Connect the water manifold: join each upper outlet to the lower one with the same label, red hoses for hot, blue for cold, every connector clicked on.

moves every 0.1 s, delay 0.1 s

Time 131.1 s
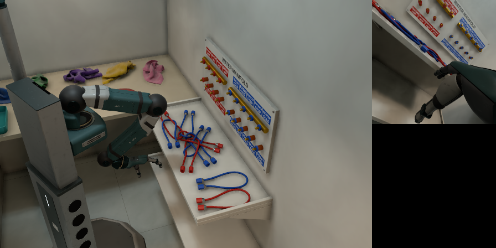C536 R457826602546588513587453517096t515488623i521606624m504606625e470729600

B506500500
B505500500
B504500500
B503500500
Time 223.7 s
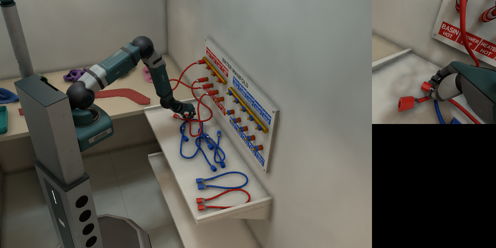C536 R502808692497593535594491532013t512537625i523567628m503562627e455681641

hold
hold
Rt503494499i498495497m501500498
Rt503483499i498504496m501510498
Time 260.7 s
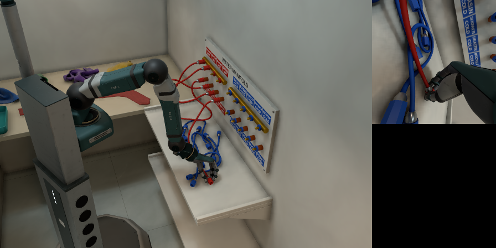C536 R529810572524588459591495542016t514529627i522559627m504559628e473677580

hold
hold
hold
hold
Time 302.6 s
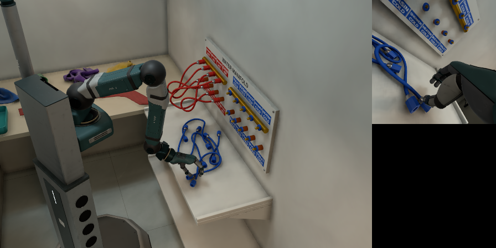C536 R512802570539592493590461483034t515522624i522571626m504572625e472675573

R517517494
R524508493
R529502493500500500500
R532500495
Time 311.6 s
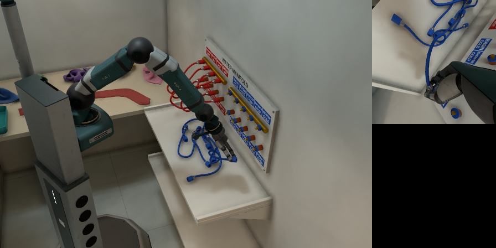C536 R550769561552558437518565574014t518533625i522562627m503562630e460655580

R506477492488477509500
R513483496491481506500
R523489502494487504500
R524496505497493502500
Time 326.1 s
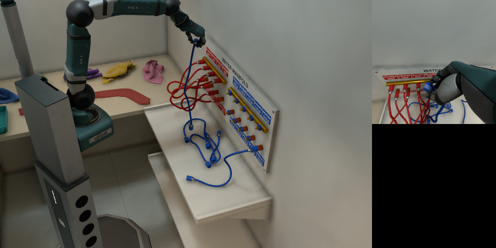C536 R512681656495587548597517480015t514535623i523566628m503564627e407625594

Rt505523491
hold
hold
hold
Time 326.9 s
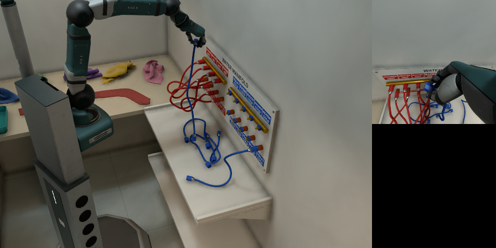C536 R512681656495587548597517480015t513535623i523566628m503565628e407625594

hold
hold
hold
hold
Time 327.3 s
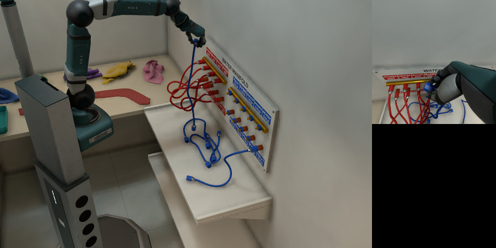C536 R512681656495587548597517480015t513535623i523566628m503565628e407625594

hold
hold
hold
hold
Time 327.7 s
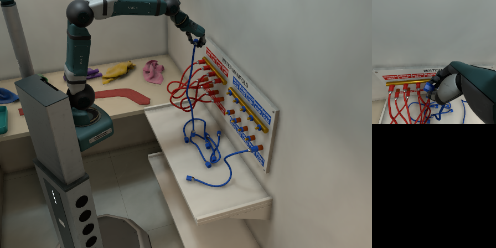C536 R512681656495587548597517480015t513535623i523566628m503565628e407625594

hold
hold
hold
hold
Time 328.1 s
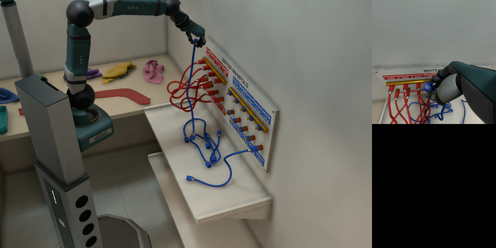C536 R512681656495587548597517480015t513535623i523566628m503565628e407625594

hold
hold
hold
hold
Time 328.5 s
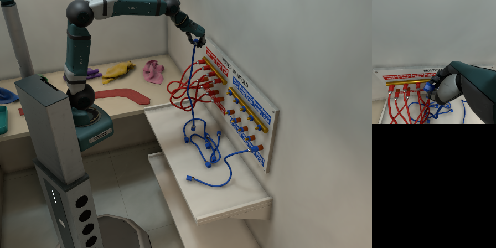C536 R512681656495587548597517480015t513535623i523566628m503565628e407625594

hold
hold
hold
hold
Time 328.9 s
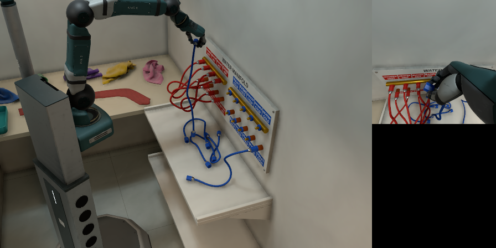C536 R512681656495587548597517480015t513535623i523566628m503565628e407625594

hold
hold
hold
hold
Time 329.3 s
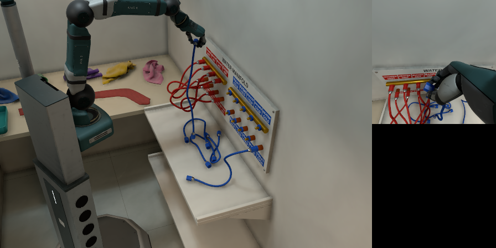C536 R512681656495587548597517480015t513535623i523566628m503565628e407625594

hold
hold
R504501490500503501500
R508502477500507501500
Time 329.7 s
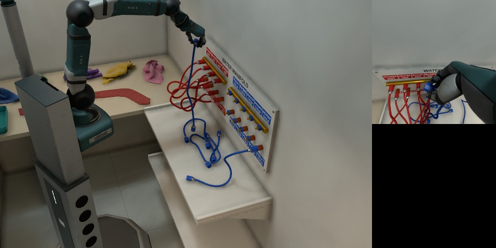C536 R513681654495587549596517479015t513535623i523566628m503565628e407625594

R512503463501511502500
R515504452501514503500
R518506445502516503500
R519506441502517503500
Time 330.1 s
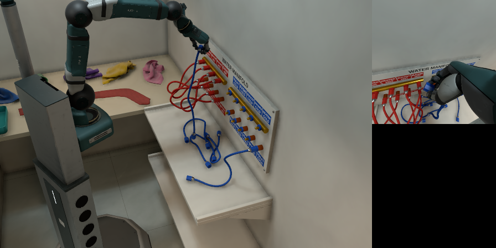C536 R518683640500586551591521464015t513535623i523566628m503565628e407625592

R520506439502517503500
R520506438502517503500
R520506438502517503500
R520506437502517502500
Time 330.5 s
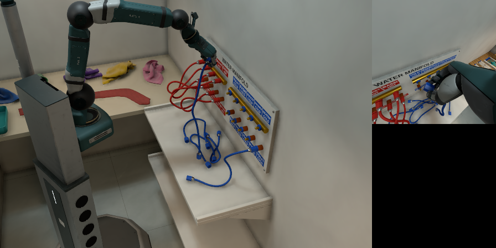C536 R526685616509585552578526444015t513535623i523566629m503565628e409625590

R520506437502517502500
R519506437502517502500
R519506438502517502500
R519506438502516502500
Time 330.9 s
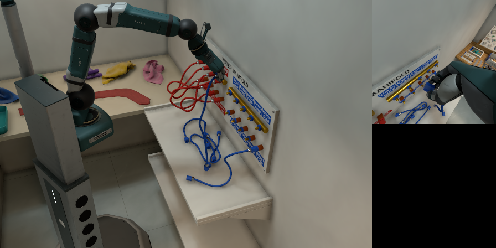C536 R535688591519583552562531428015t513535623i523566628m503565628e415627587

R519506438502516502500
R519506438503515502500
R519506438503515502500
R519508440503514502500
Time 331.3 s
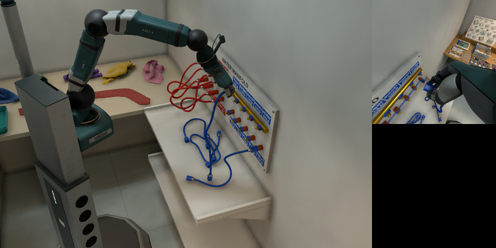C536 R543690567528582550543536417015t513535623i523566628m503565628e425630582

R520514444503513501500
R520523454502511501500
R516536481502505500500
R511548510501499500500
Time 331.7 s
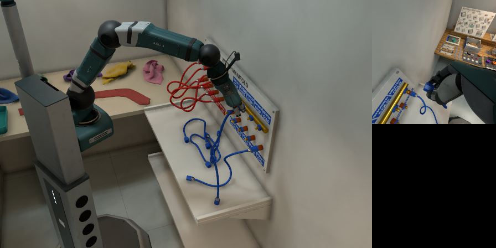C536 R552698546534581548527540413015t513535623i523566629m503565628e437637574

R505552527500496500500
R500553530500495500500
R496554527500496500500
R494555525500496500500
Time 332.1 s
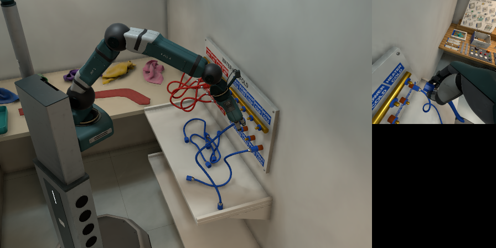C536 R554720557531580550532541415015t513535623i523566629m503565628e443640575

R492556523500496500500
R491557521500497500500
R493557520500497500500
R497553521500496500500
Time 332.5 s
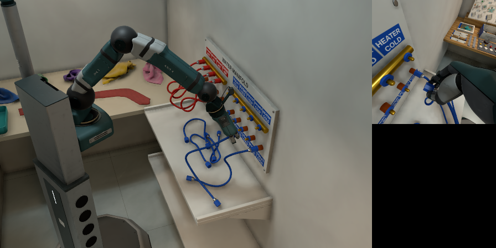C536 R550746567529580552537541417015t513535623i523566629m503565628e449645577

R508539519500496500500
R519522516500497500500
R521509511500498500500
R516503507500498499500
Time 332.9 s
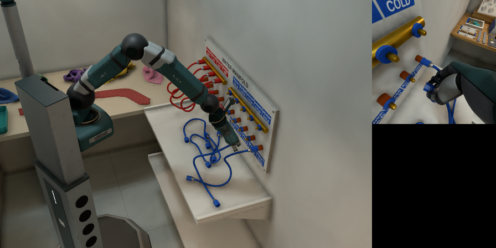C536 R555758574526580553540541418015t513535623i523566629m503565628e456651578

R509499503
R503499501500500500500
hold
hold
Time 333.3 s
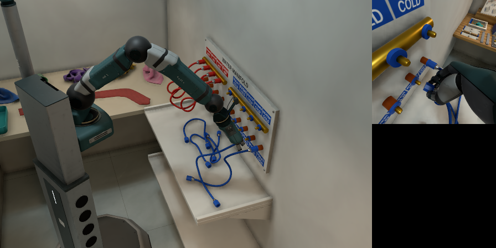C536 R558758575526580554541541419015t513535623i523566629m503565628e459654579

hold
hold
hold
R500500500500500501500
R503499501502502506500
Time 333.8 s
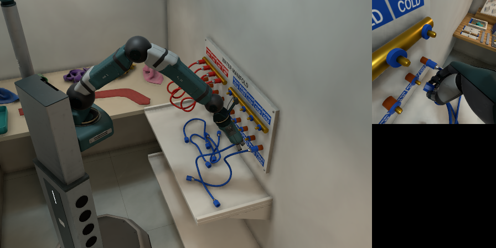C536 R558758575525580554541541419015t513535623i523566629m503565628e459654579

R506498503504504512500
R507498504505506515500
R507499504504506515500
R507499503502503510500
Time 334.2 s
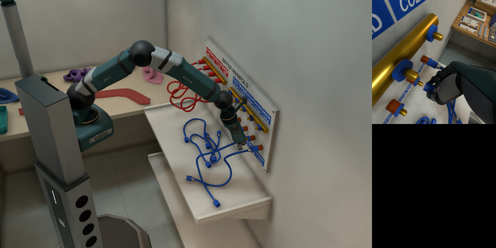C536 R560758576516581557528551419015t513535623i523566629m503565628e462658579

R508500503
R509500504500500500500
R509499504
R507499503
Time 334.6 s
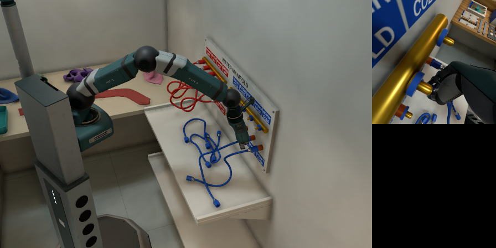C536 R563758577512581558524554419015t512536623i523566628m503565628e466664579

hold
hold
hold
hold
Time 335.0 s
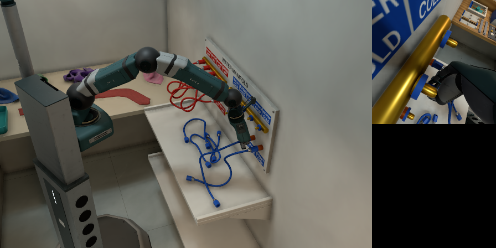C536 R564758578511581558524554419015t511536623i523566628m503566628e467665580

hold
R498499500
R493499498500502500500
R490501498502506503500
R490502498503509506500
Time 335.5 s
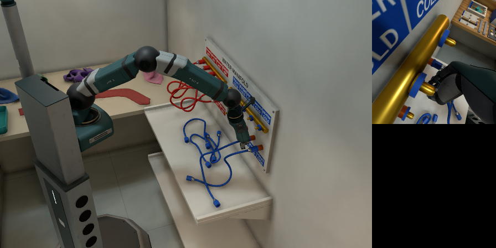C536 R563758578512581558523554419015t514536623i523566629m503565627e466663580

R494502498502507504500
R498501499501503502500
hold
hold
